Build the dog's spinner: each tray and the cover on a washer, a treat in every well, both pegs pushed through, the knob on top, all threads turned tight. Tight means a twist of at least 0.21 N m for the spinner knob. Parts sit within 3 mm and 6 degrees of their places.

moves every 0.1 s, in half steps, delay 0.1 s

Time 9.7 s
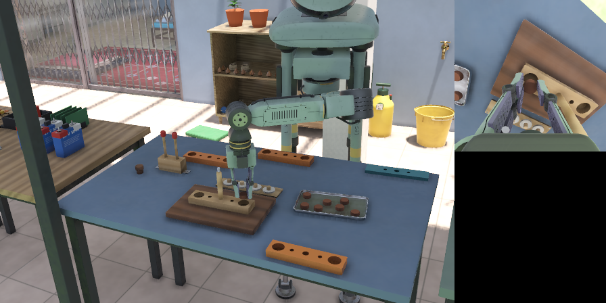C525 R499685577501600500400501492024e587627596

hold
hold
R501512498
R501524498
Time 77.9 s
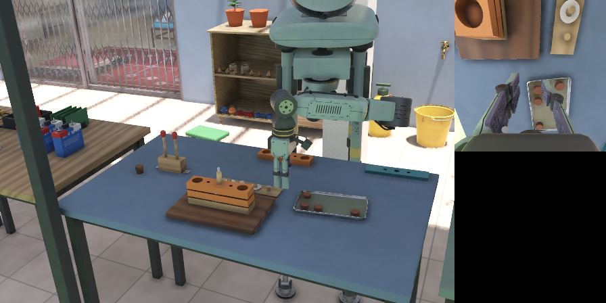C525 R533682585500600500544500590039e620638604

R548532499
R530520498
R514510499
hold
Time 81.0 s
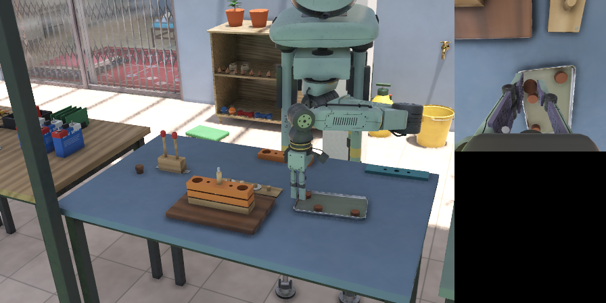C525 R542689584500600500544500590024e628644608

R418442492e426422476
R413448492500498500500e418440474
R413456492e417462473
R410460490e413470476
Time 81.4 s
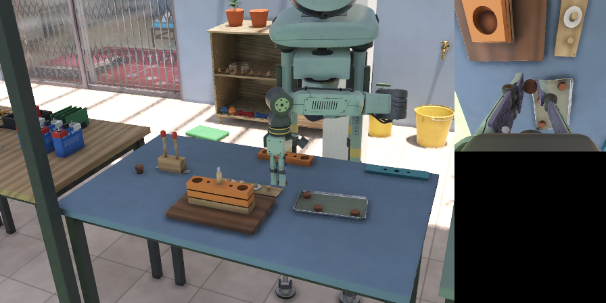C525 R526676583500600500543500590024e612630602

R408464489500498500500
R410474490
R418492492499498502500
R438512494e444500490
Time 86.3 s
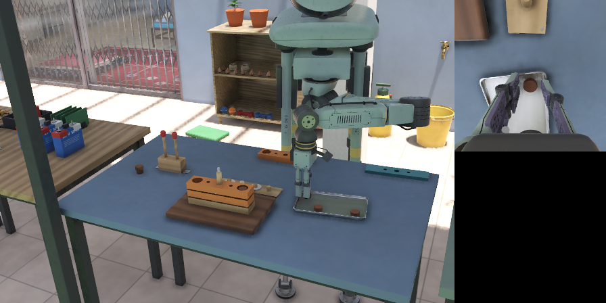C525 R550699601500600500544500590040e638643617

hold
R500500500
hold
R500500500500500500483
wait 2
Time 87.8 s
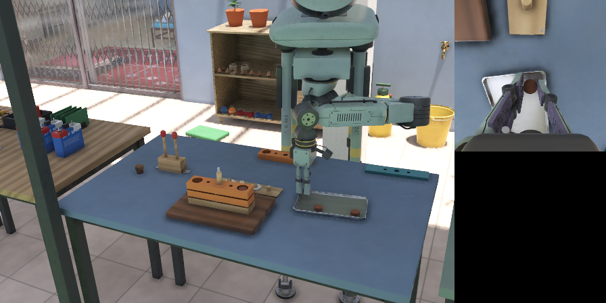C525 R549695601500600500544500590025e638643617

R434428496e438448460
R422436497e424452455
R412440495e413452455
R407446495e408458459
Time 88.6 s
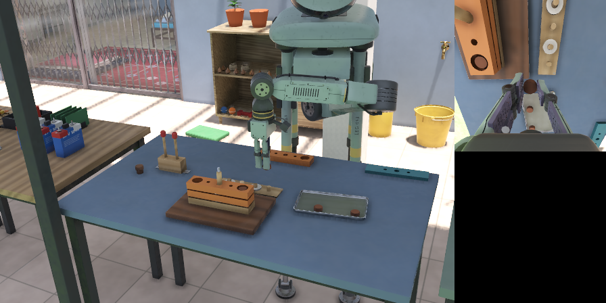C525 R515670599501600500544499590025e606624602

R403456495e404474489
R403456495e403474495
R404462493e405478499
R399466493e399486502
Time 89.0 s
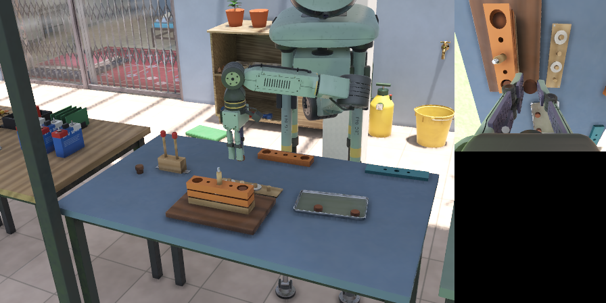C525 R494660598501600500544499590025e585618599

R398478495499498502500e399492507
R398492495e400498512
R404520493e408512510
R417548494e425526505
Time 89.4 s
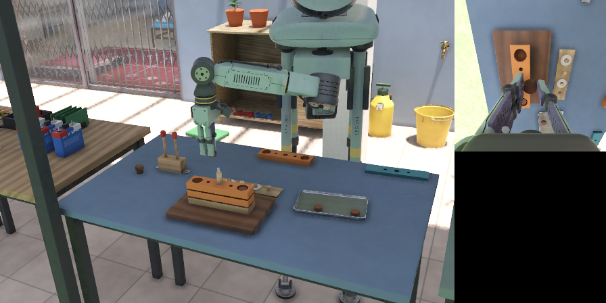C525 R472656597501600501543499590025e562616601

R444568495e454534496
R471570495e482534490
R490556497e497526489
R498536499e502516492
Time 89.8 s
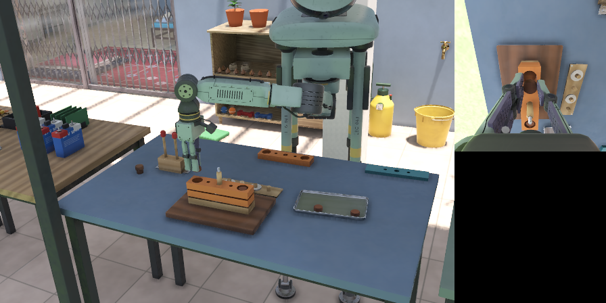C525 R462669596501600500543499590024e551622601

R500518500
hold
hold
hold
R500512500
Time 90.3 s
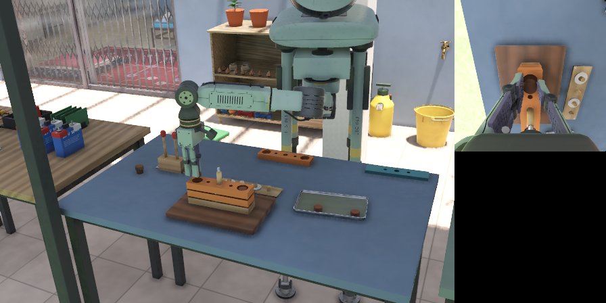C525 R462673596500600500543500590024e551624600

R500522500
R500526500
R500522500
R500514500
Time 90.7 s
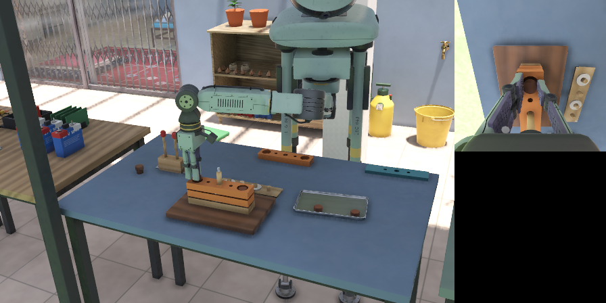C525 R462676596500600500543500590024e551626599

R500504500500500500522
hold
hold
hold
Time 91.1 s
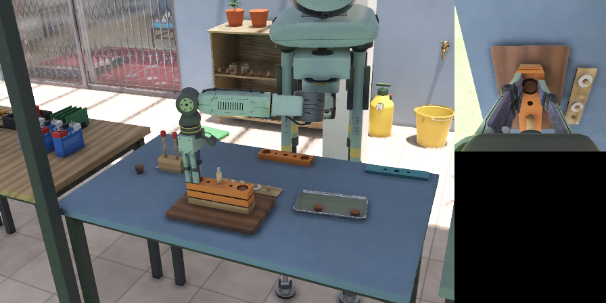C525 R462678596500600500543500590030e551627599

hold
hold
hold
hold
R500484500
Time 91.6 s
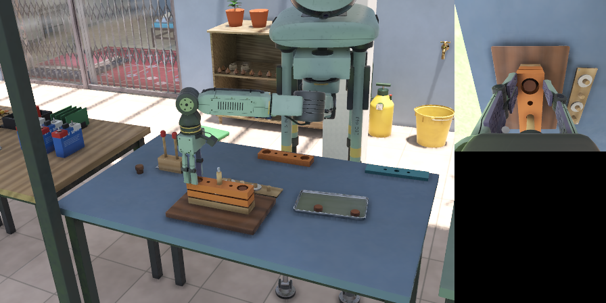C525 R462678596500600500543500590047e551627599

R502464501e498478508
R505434503e502464513
R516414509e508458515
R539414516e531458510
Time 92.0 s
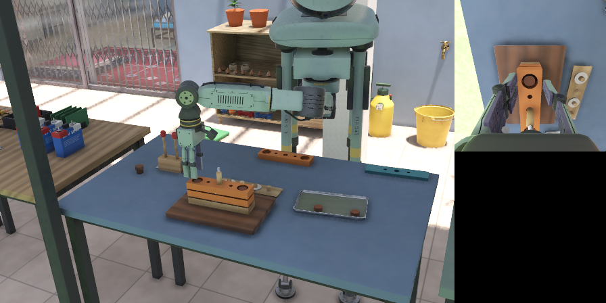C525 R462671596500600500543500590047e551623600

R562434529e554464504
R579476538500502500500e578478494
R591516542e590494489
R589544541e589510487
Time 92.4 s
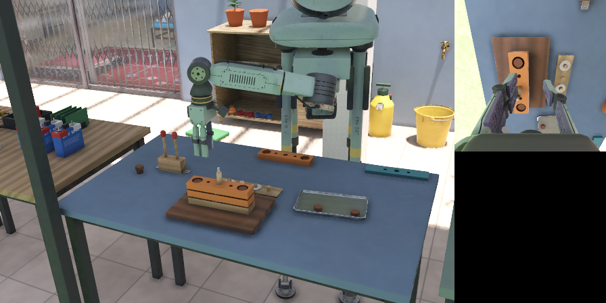C525 R474657602499600499543501590047e563615601

R583558540503502499508e584520488
R581568539e580526491
R579570538e576528493
R576574536e571532495
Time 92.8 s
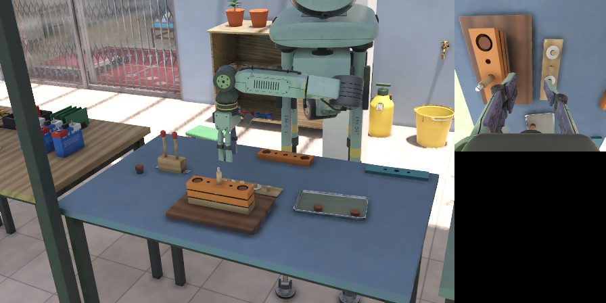C525 R492668610499600499544501590052e581618599

R569576533501502498500e563532498
R558576527e551532498
R541568520e538528498
R525552513
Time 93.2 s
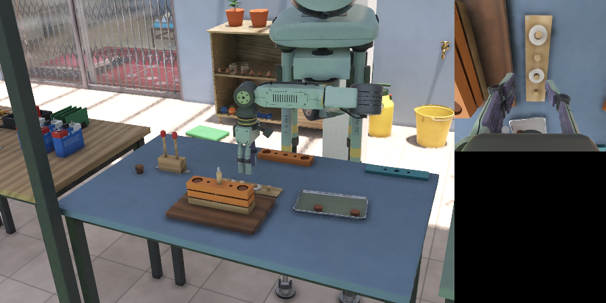C525 R506684617500600499545501589055e595625598

R511534506
R504514502
R500504500
hold
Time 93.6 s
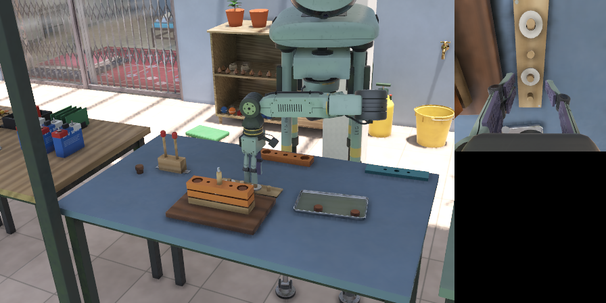C525 R510692619500600500545500589055e598629598

hold
R500510500
R499520502
R499532502
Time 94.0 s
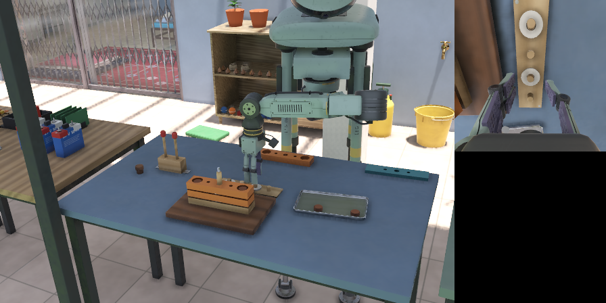C525 R510693619500600500545500589055e598629597

R500540500
R500532500
R502522501e498504499
hold
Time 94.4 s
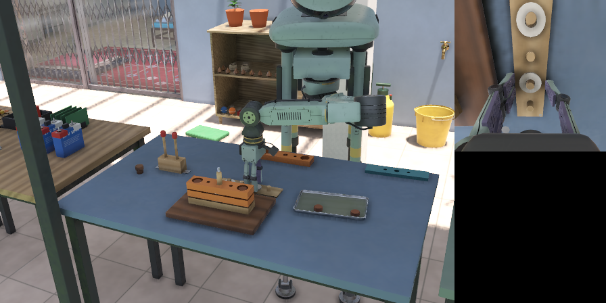C525 R510700619500600500545500589055e597633596

hold
hold
R500500500
R500500500500500500482
hold
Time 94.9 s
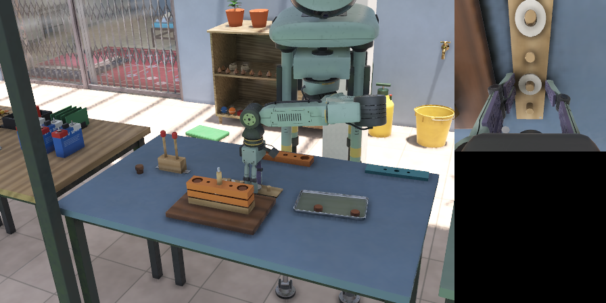C525 R510701619500600500545500589055e597632596

hold
hold
hold
hold
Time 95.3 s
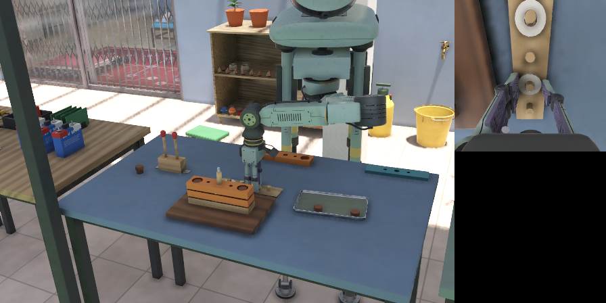C525 R510701619500600500545500589040e597632596

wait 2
R500486500
R498466499
R496438495
R491416491e498460512
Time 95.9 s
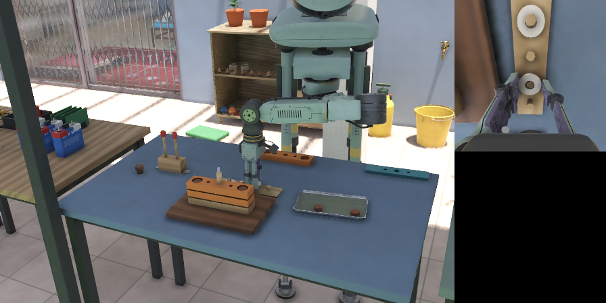C525 R510696619500600500545500589040e597631597

R482406479e487458511
R470408468e474464506
R457416454e460470503
R449424443500498500500e453472502
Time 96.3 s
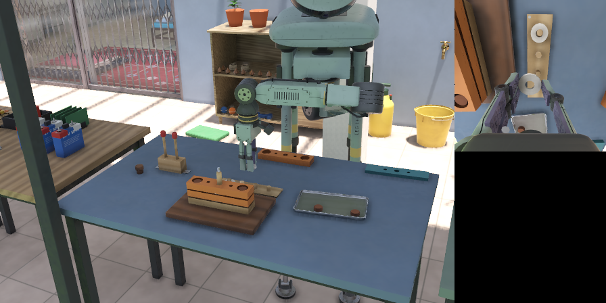C525 R505677614500600500545500589040e595623599

R445432438e444476502
R441440436e438480501
R439450433498498499500e434486501
R436458429e429490500
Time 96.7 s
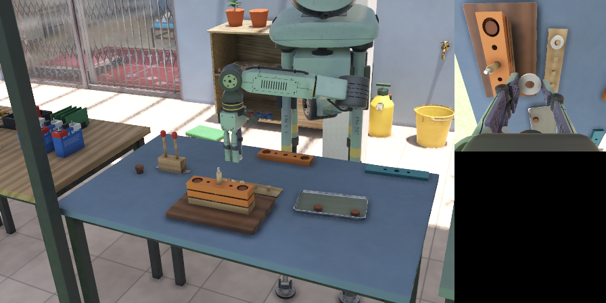C525 R493662600500600501544499590040e583618599

R441478436497498501500e436500500
R452500447e450506500
R471518466497498501500
R485522485
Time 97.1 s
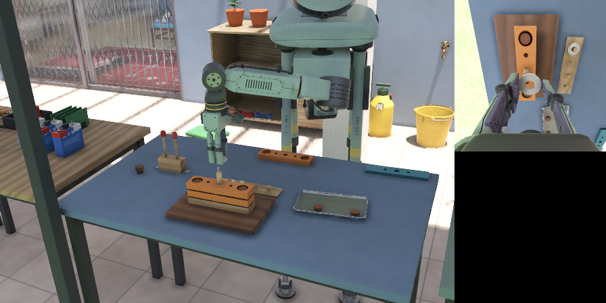C525 R482659588501600501543499590040e570618599

R496516495
hold
hold
hold
R502512501
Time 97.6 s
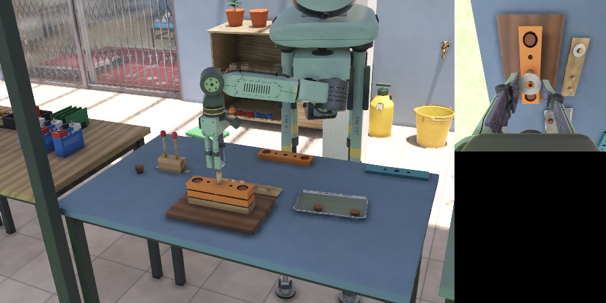C525 R481661587500600500543500590040e568619598

R501526503
R500538500
R500544500e507516492
R500552500502500501500e509518491
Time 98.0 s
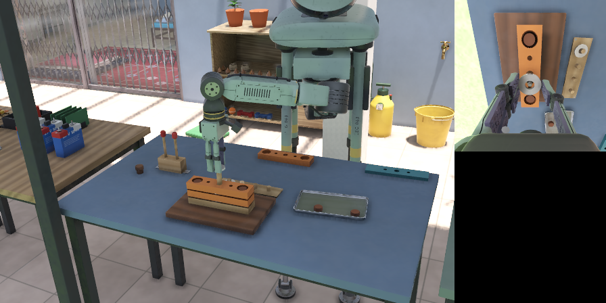C525 R481666587500600500543500590040e569622597

R500552500
R500544500
R500528500500500500510
R500512500
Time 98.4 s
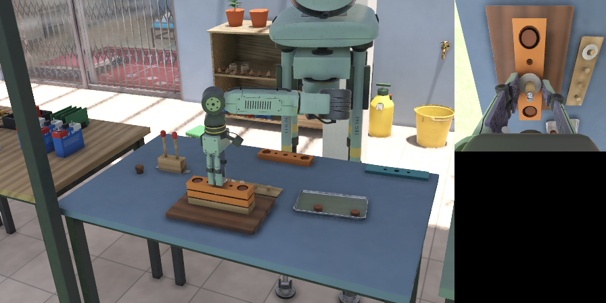C525 R481677587500600500543500590040e570626595

hold
R500500500
hold
hold
R500486500
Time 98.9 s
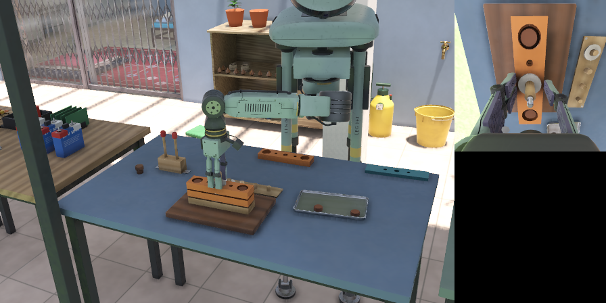C525 R481678587500600500543500590050e570627595

R500470500
R500444500e496472512
R500426500e494464515
R500420500e491462516
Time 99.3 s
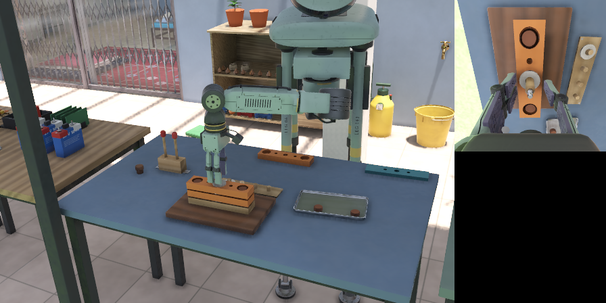C525 R481672587500600500543500590050e570624596

R499432502e491470513
R500454500e493480510
R500470500
hold
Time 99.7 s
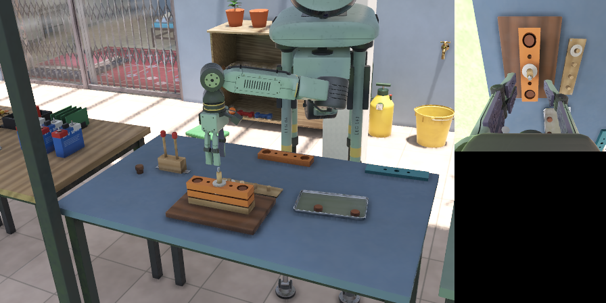C525 R481657587500600500543500590050e568618599

R500496500
R500500500
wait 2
B498497500
B497493500
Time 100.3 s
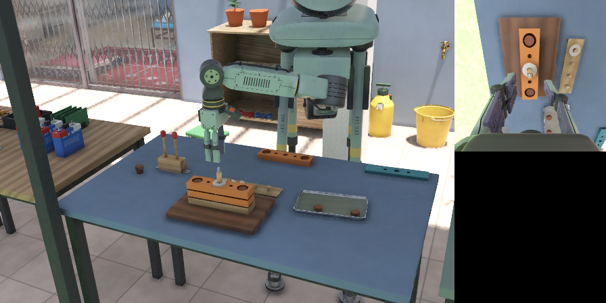C525 R481656587500600500543500590050e568617599

B495488499
B493484499
B490480499
B488475499
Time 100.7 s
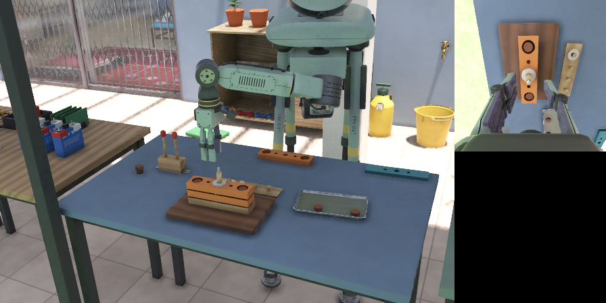C525 R477656590500600500543500590050e563617602

B486471499
B485468499
B484465499
B483462499
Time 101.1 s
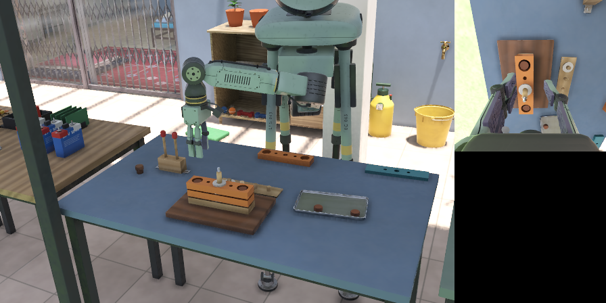C525 R466656599500600500543500590050e553617611

B481460498
B480458498
B480457498
B480456498
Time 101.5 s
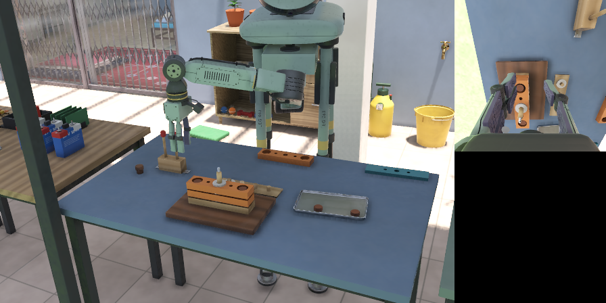C525 R450656611500600500544500590050e537617622

B479455498
B479455498
B480457499
B481458499
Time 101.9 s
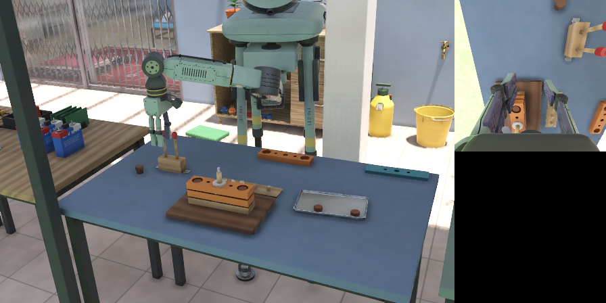C525 R433656625500600500544500590050e520617635

B481460498
B482462498
B484465499
B485468499
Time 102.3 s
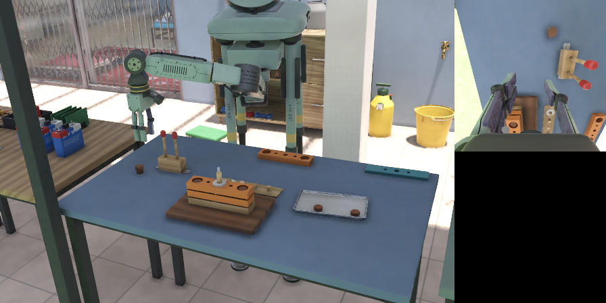C525 R418656637500600500545500590050e504617647

B487472499
B488475499
B491479499
B493484499
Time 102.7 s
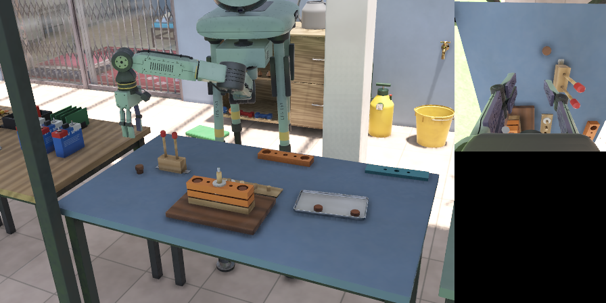C525 R406656646500600500545500589050e493617656

B495489499
B497494500
hold
hold
